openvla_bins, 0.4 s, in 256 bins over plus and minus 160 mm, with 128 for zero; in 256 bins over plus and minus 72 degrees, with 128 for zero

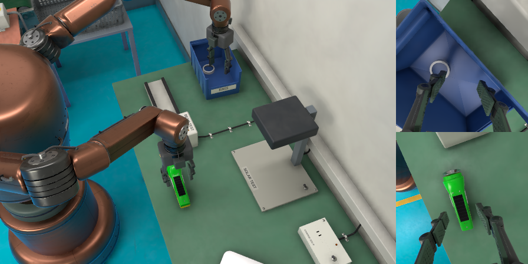R -62 148 1296, 3 61 79, 95 -26 16, 64. L 89 -279 1640, 3 61 79, 74 52 -43, 72. Camera 1950, -3 -61 -79

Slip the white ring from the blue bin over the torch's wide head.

129 136 133 128 128 128 118 119 124 132 128 129 129 133
